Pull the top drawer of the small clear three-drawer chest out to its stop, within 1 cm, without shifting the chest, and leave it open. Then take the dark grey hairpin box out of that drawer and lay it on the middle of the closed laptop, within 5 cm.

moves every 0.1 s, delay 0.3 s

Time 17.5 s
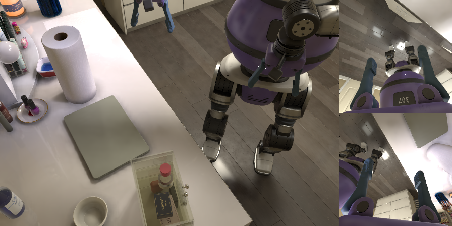C552 R484635438500600500404500527100e459588513 L566647386500600500404500527100e646591381

hold
R499501500500501500500
R497504500499504500500
R494508500498508499500
R493514499498512498500e496530504
R494519496497515498500e496535501
R498522491497516498500e496542495
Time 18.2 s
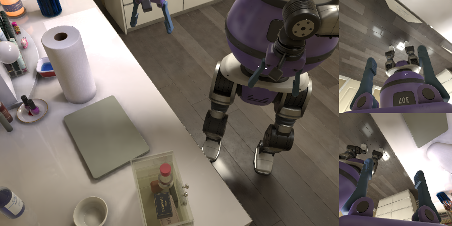C552 R483636438500600499405500531100e459590514 L567647386500600500404500527100e646591381

R503522487497515498500e498543489
R507520484497513499500
R509515484498510499500
R509509487498506499500
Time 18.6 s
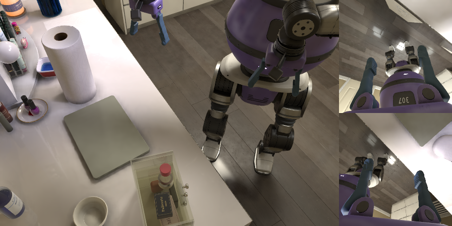C552 R481645435503600494415506552100e457606513 L566647386500600500404500527100e646591381

R506505492499503500500
hold
hold
R500501499 L501500500
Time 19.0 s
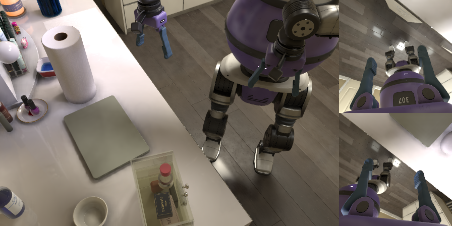C552 R485650429504600491422509562100e457621506 L566647386500600500404500527100e646591381

R501501495499501500500e500502496 L506500500
R503502488499503499492e501507487 L513500499
R507504477499505499500e502513474 L523500498
R511506466499507499484e503514464 L530500498
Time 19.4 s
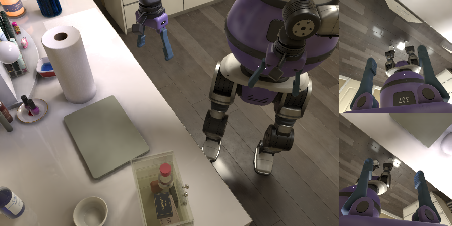C552 R485651428504599490423509563100e458623504 L567647386500600500404500527100e647591381

R513506458498508498500e505511458 L533500497
R514507454498509498492e506506457 L533500497
R514508453498510498500e507501458 L533500498
R514508452498511498492e510501458 L533500498
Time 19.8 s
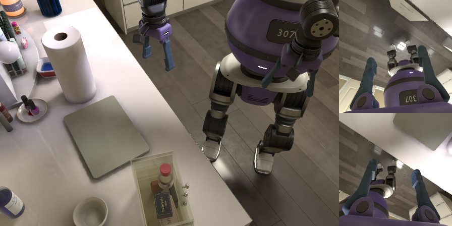C552 R489653416504599489429511569084e458628494 L578647385500600500404500527100e656591379

R514508452497510498500 L533500498
R514508451497510498492 L531500498
R514508452497510498500 L525500498
R514508452497510498492 L517500499
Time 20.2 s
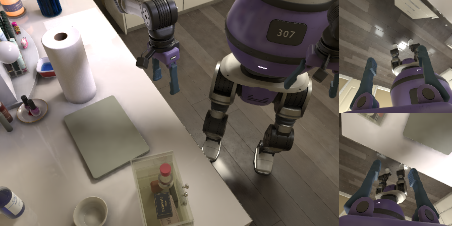C552 R495656395506599486440514579068e462629474 L592647384500600500404500527100e671591379

R513509452497510498500 L508500500
R513508452498510498493
R513508452498510498500
R514509452497511498491
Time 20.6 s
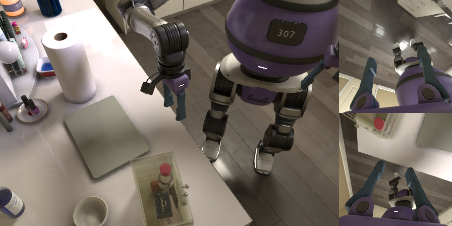C552 R501660374506598482453519586052e471632457 L602647383500600500404500527100e682592381

R514512453497511498500
R513515454497510498500
R511519460
R508522469498502499500
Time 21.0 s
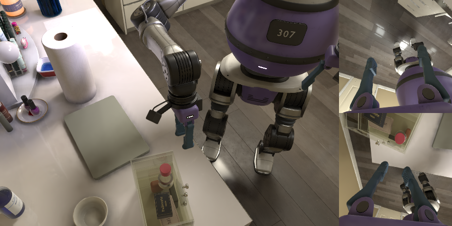C552 R507663352506598479468522592036e483632440 L602647383500600500404500527100e682592381

R505519479
R503513489499501500500
R501507495
hold
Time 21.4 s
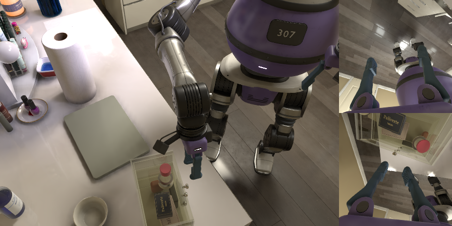C552 R512671337506597477475524594036e496629429 L602647383500600500404500527100e682592381

hold
hold
R499503499
R498508498500500500495
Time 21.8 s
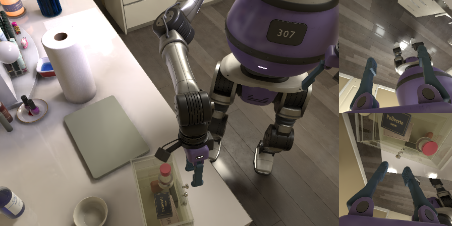C552 R512674334506597477476524594036e500629427 L602647383500600500404500527100e682592381

R497515496
R496520494500500500490
R497520494
R498518495
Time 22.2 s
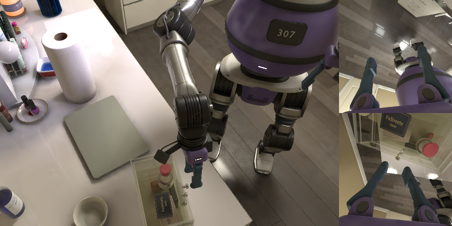C552 R512676334506597476476524594035e500629426 L602647383500600500404500527100e682592381

R499514496
R500510497
hold
R500501500500500500497
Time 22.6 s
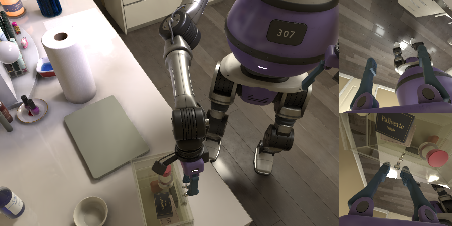C552 R510685331506597477476524594026e504630425 L602647383500600500404500527100e682592381

R500500500500500500480
hold
hold
hold
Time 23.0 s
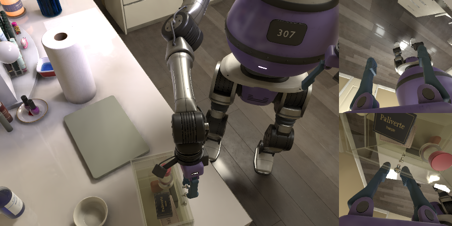C552 R510686331506597477475524594026e506630424 L602647383500600500404500527100e682592381

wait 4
R500498499
hold
hold
hold
R502498500
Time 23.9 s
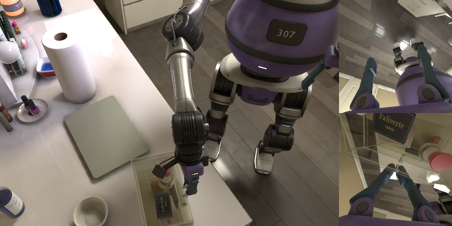C552 R510687331506597477475524594006e506630424 L602647383500600500404500527100e682592381

R505498501
R511498503
R516498504
R520498505e500510505
R522498506
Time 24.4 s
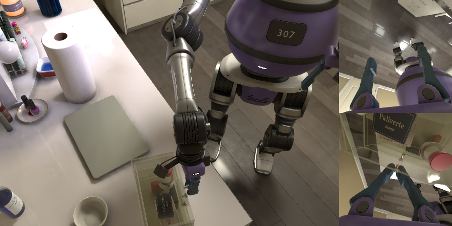C552 R512687331506597477476524594006e506631424 L602647383500600500404500527100e682592381

R523498506
R522498506
R520498506
R517498505
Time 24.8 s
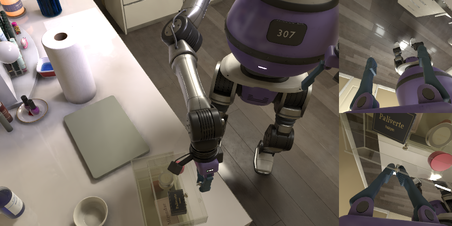C552 R519687333506597477476524594006e506634426 L602647383500600500404500527100e682592381

R512498504
R508498502
R504498501
hold
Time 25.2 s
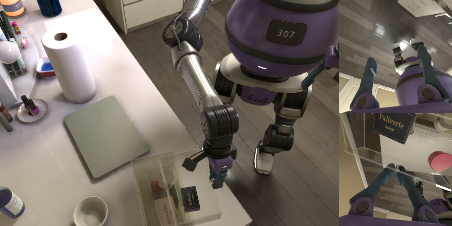C552 R529687335506597477476524594006e506637426 L602647383500600500404500527100e682592381

hold
R500498500499500500514
hold
hold
hold
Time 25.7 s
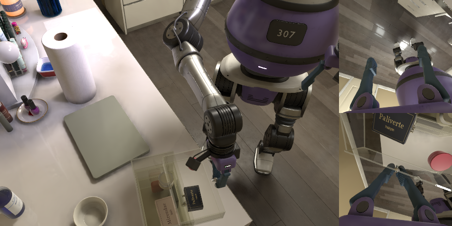C552 R530687336506597477476524594006e507637426 L602647383500600500404500527100e682592381

R500501501501500500540
R501497502500500502540
R502490503499500505540
R503483505499499509522
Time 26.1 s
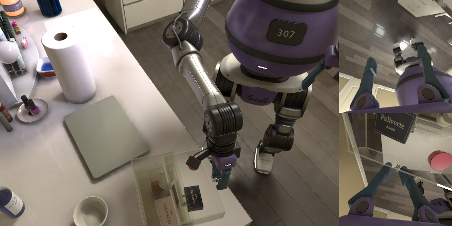C552 R530686336506597476476525594020e506637426 L602647383500600500404500527100e682592381

R504478506499499512500
R502478502499499513500
R501481499499499513500
R500484497499499512500
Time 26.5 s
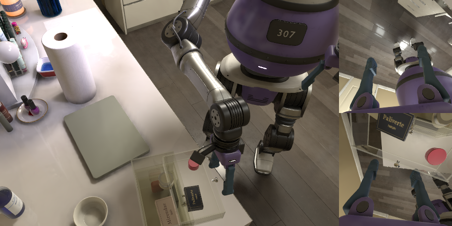C552 R531682337499597475473524593081e506636426 L602647383500600500404500527100e682592381

R500487496499499512500
R498490495499500510500
R497492495499500508500
R496495496499500508500
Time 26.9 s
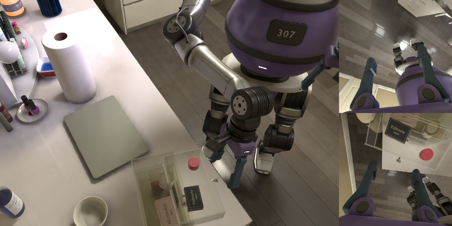C552 R532673337481594473467520592081e507631424 L602647383500600500404500527100e682592381

R496496497499499508500
R497498497499499508500
R496498496499500508500
R494499495499500509500e505492497
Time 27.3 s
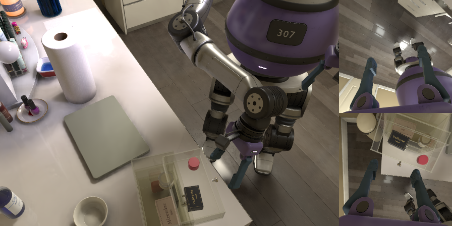C552 R530670335468590471465517592081e510627421 L602647383500600500404500527100e682592381

R492499495499499510500e504490496
R490500494499499512500e506492497
R489501493498499513500e508491495
R492500494498499510500
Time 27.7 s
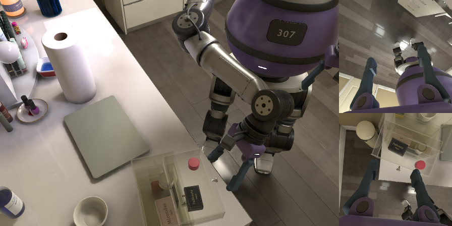C552 R528669334457585470462513592081e513625420 L602647383500600500404500527100e682592381

R495500497499500506500
R497500499500500503500
hold
hold
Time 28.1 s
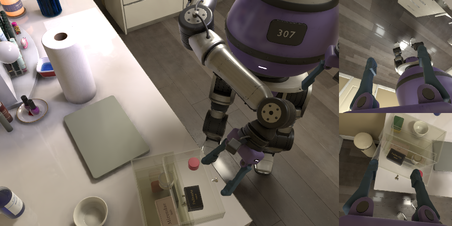C552 R525669331444576468459509591081e516621418 L602647383500600500404500527100e682592381

hold
hold
R500501500
hold
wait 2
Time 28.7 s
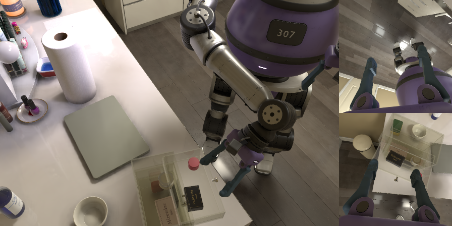C552 R524669331441574467459507591081e516621418 L602647383500600500404500527100e682592381

R498503499
R496507497
R491513495
R488517493
R486519492
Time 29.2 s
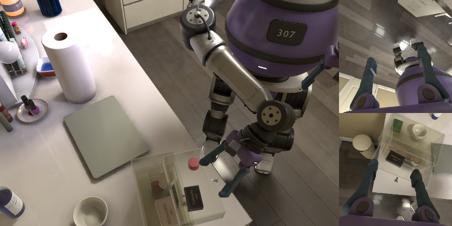C552 R523670330441574467459507591081e516622418 L602647383500600500404500527100e682592381

R486518492
R486517493e506502499
R487516493e507501500
R490512494
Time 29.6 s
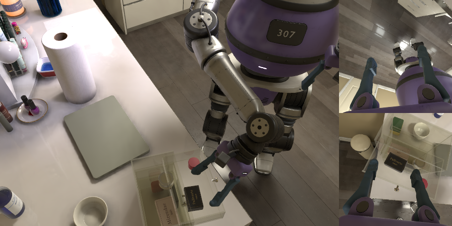C552 R518677327441574468459507591081e519624418 L602647383500600500404500527100e682592381

R494508496
R497504498
hold
hold
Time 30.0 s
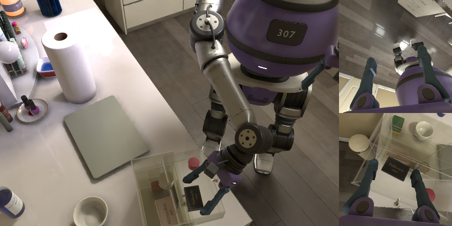C552 R513684324441574467459507591081e522626417 L602647383500600500404500527100e682592381

R500500500500500500470
hold
hold
hold
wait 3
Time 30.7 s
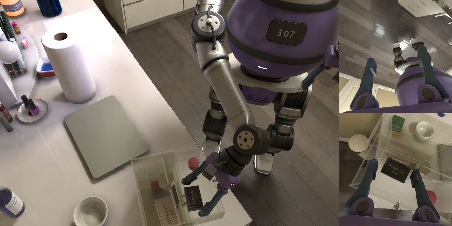C552 R512684324441574467459507591081e523626417 L602647383500600500404500527100e682592381

hold
hold
hold
R502494501
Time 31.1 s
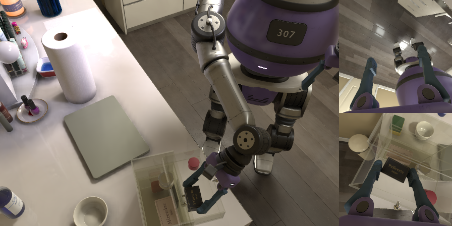C552 R512684324441574467459507591063e523626417 L602647383500600500404500527100e682592381

R505489503
R506483504
R505478504
R503470502
R500466503
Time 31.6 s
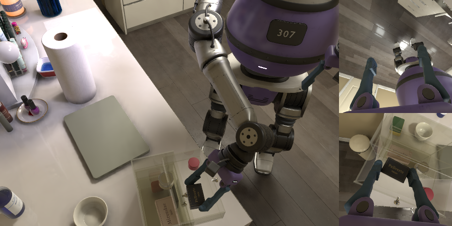C552 R514681325441574467458507591063e521625417 L602647383500600500404500527100e682592381

R495469507
R488477512
R479488519
R471495527
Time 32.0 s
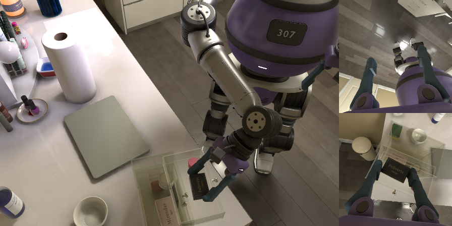C552 R514668326441574467458507591063e516619417 L602647383500600500404500527100e682592381

R464500533
R461501535
R461501536
R461502537e460502534
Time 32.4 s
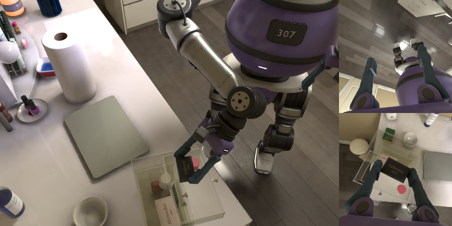C552 R504663336441574467458508591063e501616423 L602647383500600500404500527100e682592381

R461505536e463503537
R461509535e467503538 L500500500
R462514535
R463517534
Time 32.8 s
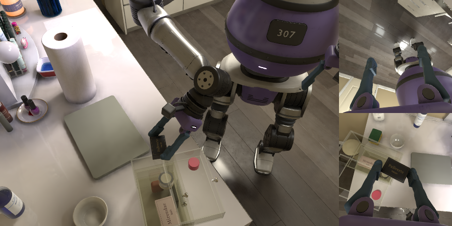C552 R487663352441574467458508591063e481616437 L602647383500600500404500527100e682592381

R465522533
R466526532
R467529530
R468530530
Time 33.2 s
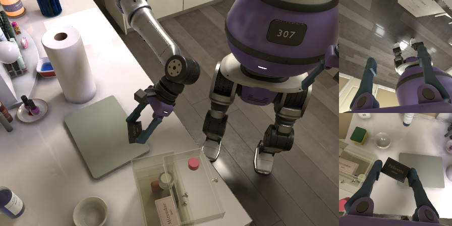C552 R472668366441574467459507591063e468617454 L602647383500600500404500527100e682592381

R469530530
R469530529
R468530529
R469530529
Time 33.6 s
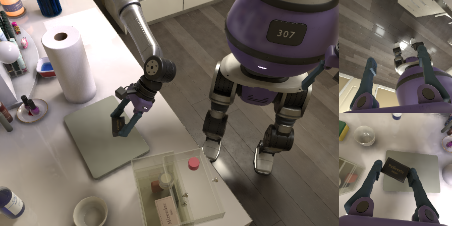C552 R458681379441574467459507591063e461619469 L602647383500600500404500527100e682592381

R474530525
R479529520
R487531512
R495533505
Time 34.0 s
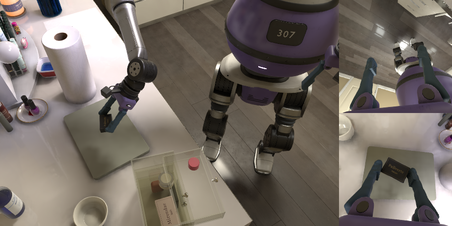C552 R442696394441574467459507591063e458621481 L602647383500600500404500527100e682592381

R499528501
R500519501
R500512500
R500509500
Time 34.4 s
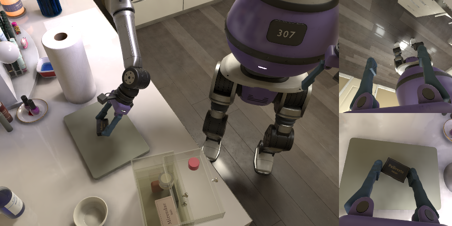C552 R438708398441574467459507591063e459625483 L602647383500600500404500527100e682592381

hold
R501501500
hold
hold
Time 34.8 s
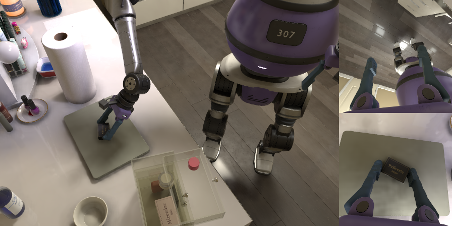C552 R437715398441574467459507591063e460628481 L602647383500600500404500527100e682592381

R500501500500500500524
hold
hold
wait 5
R500496500
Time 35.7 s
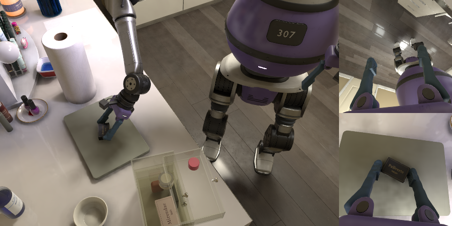C552 R438715398441574467459507591071e460628481 L602647383500600500404500527100e682592381

R500491500
R500480500
R500467500
R500460500
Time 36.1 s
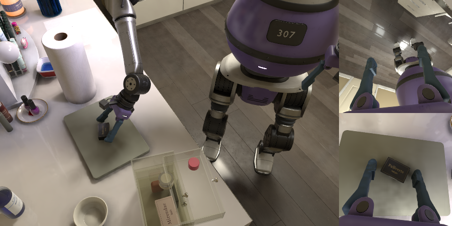C552 R438715398441574467459507591087e460628481 L602647383500600500404500527100e682592381

R499458500
R499465500e496483509
R500476500
R500487499
